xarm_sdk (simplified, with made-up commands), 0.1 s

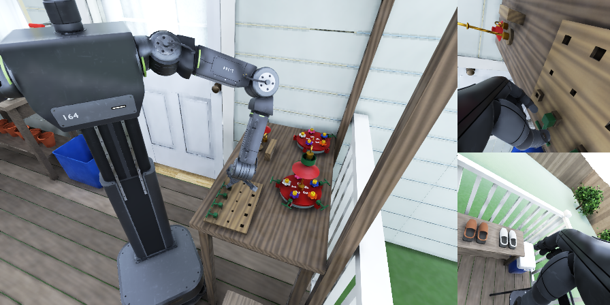R 402 -380 505, 0 0 -100, 99 17 0, 81, tips 13 -10 103, 18 89 104, 3 90 105, -11 90 102, -24 88 86. L 146 380 48, -28 -42 -86, 70 -70 12, 17, tips 13 -19 105, 13 -60 106, 5 -36 62, -8 -33 56, -18 -33 50. Base. Camera 783 77 774, -71 33 -62, 43 90 0
right.set_servo_cartesian([401.5, -379.5, 505.5, -179.8, 0.0, 99.9])
right.set_gripper_position(850)
right.move_thumb(12.6, -10.4, 103.3)
right.move_index(17.8, 89.1, 104.2)
right.move_middle(3.3, 89.7, 105.3)
right.move_ring(-10.5, 90.0, 102.2)
right.move_little(-23.7, 87.9, 85.7)
left.set_servo_cartesian([146.0, 380.4, 48.4, 172.2, 29.7, 40.9])
left.set_gripper_position(176)
left.move_thumb(12.6, -19.1, 104.9)
left.move_index(12.9, -60.2, 105.5)
left.move_middle(5.1, -36.4, 61.9)
left.move_ring(-8.4, -33.5, 55.7)
left.move_little(-18.1, -33.2, 49.6)
base.move(0.0, 0.0, 0.0)

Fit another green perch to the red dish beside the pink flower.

right.set_servo_cartesian([402.2, -379.4, 505.2, -179.7, 0.0, 99.9])
right.move_thumb(12.5, -10.3, 103.3)
right.move_index(17.8, 89.0, 104.3)
right.move_ring(-10.6, 89.9, 102.2)
left.set_servo_cartesian([146.8, 380.6, 33.1, 172.0, 29.5, 40.8])
left.set_gripper_position(175)
left.move_thumb(12.5, -19.1, 104.9)
left.move_index(12.8, -60.0, 105.5)
left.move_middle(4.7, -36.7, 61.4)
left.move_ring(-8.4, -33.4, 55.7)
left.move_little(-17.8, -33.3, 49.1)
base.move(0.0, 0.1, 0.0)
